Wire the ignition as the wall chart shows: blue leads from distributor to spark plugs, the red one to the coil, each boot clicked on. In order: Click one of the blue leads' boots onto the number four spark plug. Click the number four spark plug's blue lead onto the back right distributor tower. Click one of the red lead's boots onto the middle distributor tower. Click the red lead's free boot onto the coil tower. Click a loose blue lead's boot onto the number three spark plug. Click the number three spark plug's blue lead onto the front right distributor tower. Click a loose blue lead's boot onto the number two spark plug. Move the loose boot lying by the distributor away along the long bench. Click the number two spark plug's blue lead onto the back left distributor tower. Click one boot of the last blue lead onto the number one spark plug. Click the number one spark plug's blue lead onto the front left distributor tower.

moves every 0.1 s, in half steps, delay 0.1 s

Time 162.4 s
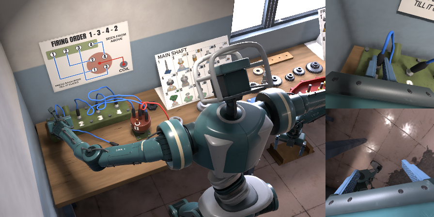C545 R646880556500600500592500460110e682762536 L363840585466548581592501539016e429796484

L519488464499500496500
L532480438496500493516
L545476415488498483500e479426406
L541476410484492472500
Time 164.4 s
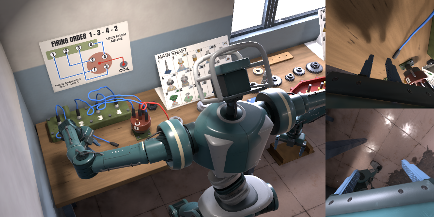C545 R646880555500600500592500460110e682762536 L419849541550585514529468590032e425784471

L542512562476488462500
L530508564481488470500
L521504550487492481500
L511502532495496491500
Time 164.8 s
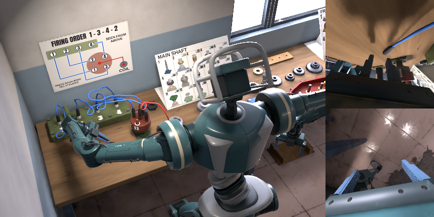C545 R646880556500600500592500460110e682762536 L428851554570571507513478597032e429792491

L505502515
L501502504500500500500
hold
hold
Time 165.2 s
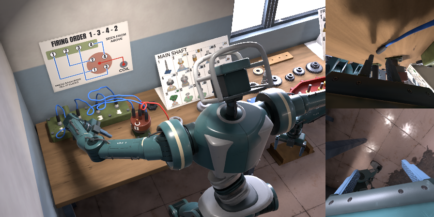C545 R646880556500600500592500460110e682762536 L429852556572569506512479597032e430792493

L503504501498500501500
L508510504494500502500
L513518506491502503500
L518524509491502503500
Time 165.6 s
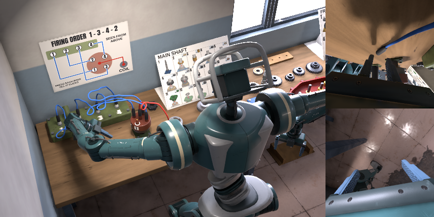C545 R646880555500600500592500460110e682762536 L430854557571571503513483598032e430793495

L517526507492500503500
L511526502493500504500
L507520502
L504516501
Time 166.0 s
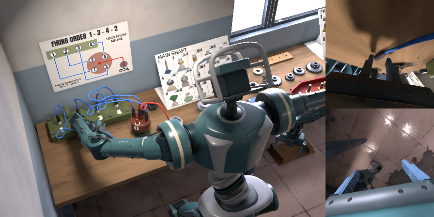C545 R646880555500600500592500460110e682762536 L433859558569572499513488598032e432795498

L502512499
L502506499
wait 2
L500502500500500500468
hold
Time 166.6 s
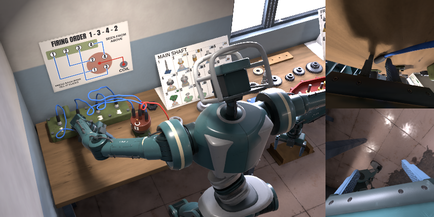C545 R646880555500600500592500460110e682762536 L433860558569572499513488598032e432796498

hold
hold
hold
hold
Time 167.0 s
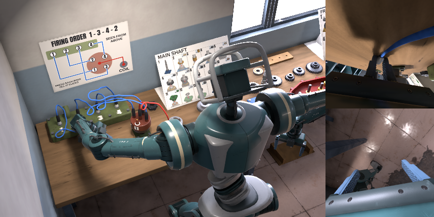C545 R646880555500600500592500460110e682762536 L433860558569572499513488598016e432796498

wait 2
L493498492503502501500
L485496482505506502500
L473490465514512510500
L469484452523520518500
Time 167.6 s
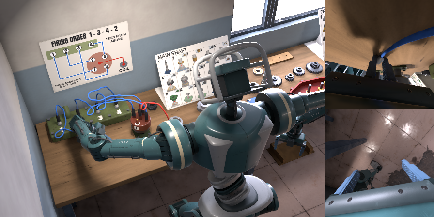C545 R646880556500600500592500460110e682762536 L430860554566575500519484597016e430794493

L474478443530528521500
L485474444534532524500
L500464449536532524500
L515458457536532524500
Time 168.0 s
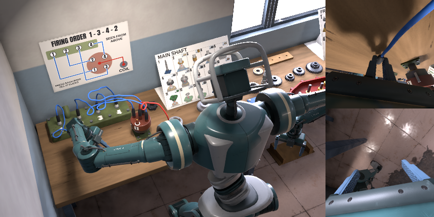C545 R646880555500600500592500460110e682762536 L427854542553585507543466584016e425786472

L527452468536532526500
L538448481536532526500
L544446491536534526500
L544448500536534524500
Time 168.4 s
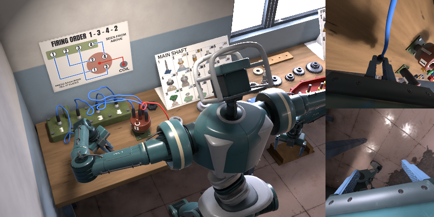C545 R646880555500600500592500460110e682762536 L434843537538590520569458559016e426773455

L546450510536532524500
L546452518536532526500
L545454527536532526500
L544458531536532526500
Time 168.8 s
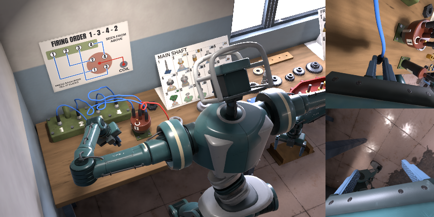C545 R646880555500600500592500460110e682762536 L444833540527589537587461529016e428766447

L543460538536532526500
L540464543536532526500
L540466548536534526500
L538470550536532526500
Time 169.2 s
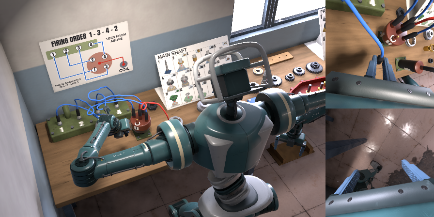C545 R646880555500600500592500460110e682762536 L452826548522582553596473501016e428765446

L534476552534530524500
L529482549530528521500
L521490537523520518500
L512494523514512510500
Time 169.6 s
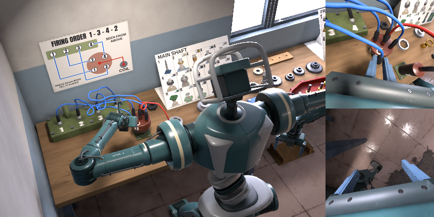C545 R646880556500600500592500460110e682762536 L459821559522571567597495475016e427769451

L506498511508506504500
hold
hold
hold
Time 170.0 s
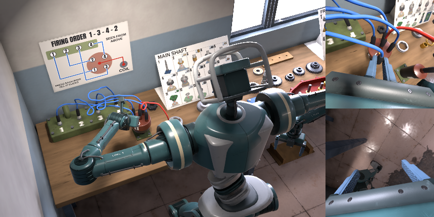C545 R646880555500600500592500460110e682762536 L460820560522569569596497472016e427770451

hold
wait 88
L502500506501500502500
L505504513
L508506525503500501500
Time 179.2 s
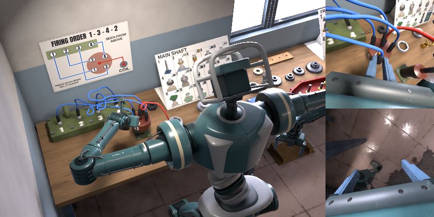C545 R646880555500600500592500460110e682762536 L460821561522569569596498472016e426771453

L510508530
L510508528e493518530
L508508523
L505510515
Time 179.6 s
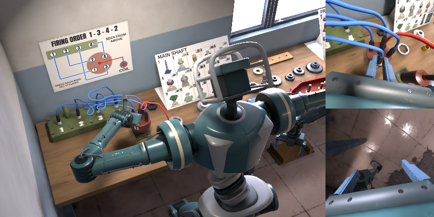C545 R646880556500600500592500460110e682762536 L462822567522568570596498472016e425775459

L502516506
L501516502
L500514500
L500510500
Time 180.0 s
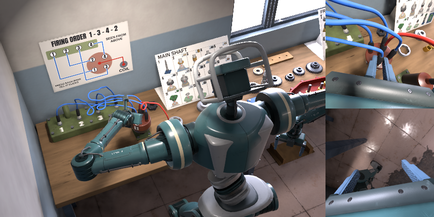C545 R646880555500600500592500460110e682762536 L463825569522568570596498472016e425777460

hold
hold
L501502497
hold
hold
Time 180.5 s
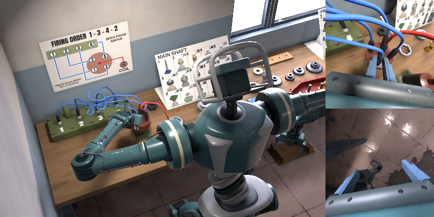C545 R646880556500600500592500460110e682762536 L463826569522568570596498472016e425777460

hold
L501512497
L501520497
L501526497
L501528497
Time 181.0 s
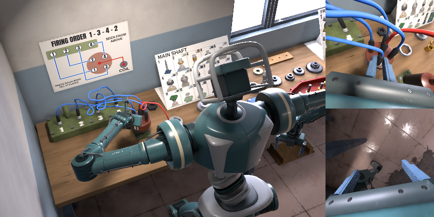C545 R646880555500600500592500460110e682762536 L463827569522567571596499472016e425778460

L501528497
L501522497
L501522497
L501520497
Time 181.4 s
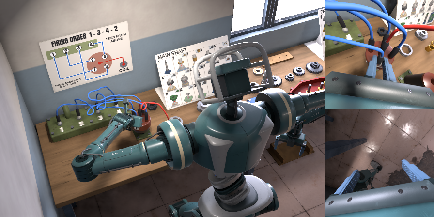C545 R646880555500600500592500460110e682762536 L463828569522566572596499472016e425778460

L501512497
L501502497
L501496497
L501492497
hold
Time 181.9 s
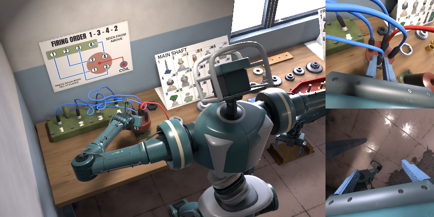C545 R646880556500600500592500460110e682762536 L463828569522568570596498472016e425778461

hold
L501496497
L501498497502500499515
L499498492502500499505
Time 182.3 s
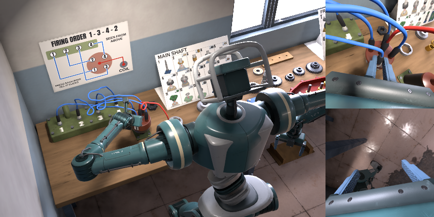C545 R646880556500600500592500460110e682762536 L463828569522568570596498472021e425778460

L496496482500500500508
L487490462
L478482442500502500514
L467478422
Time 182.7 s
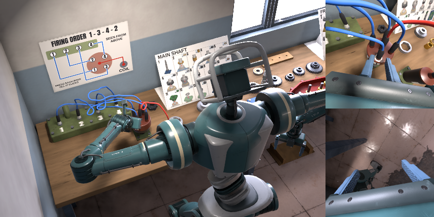C545 R646880556500600500592500460110e682762536 L460826561522568570596498472037e426771452

L460478412500500500518
L458482413e542424420
L458484421500500500509e546442429
L469486441
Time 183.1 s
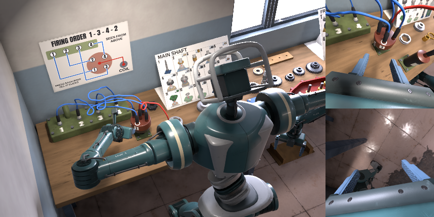C545 R646880555500600500592500460110e682762536 L451822543522568570596498472060e435755435

L481492464
L492498484
hold
hold
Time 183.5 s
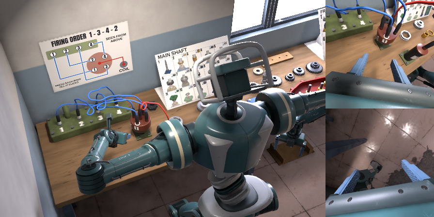C545 R646880555500600500592500460110e682762536 L449821538522567570596498472060e438753430

hold
hold
hold
hold
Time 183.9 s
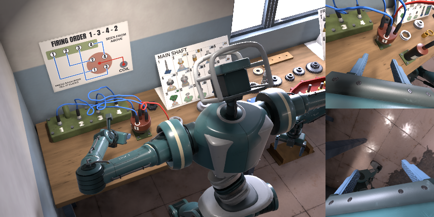C545 R646880556500600500592500460110e682762536 L449821538522568570596498472060e438753430

hold
hold
hold
hold
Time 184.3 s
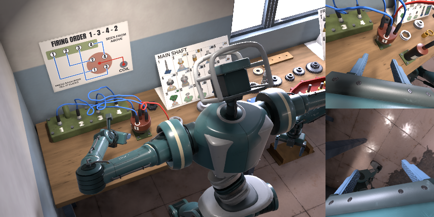C545 R646880556500600500592500460110e682762536 L449821538522568570596498472060e438753430

done
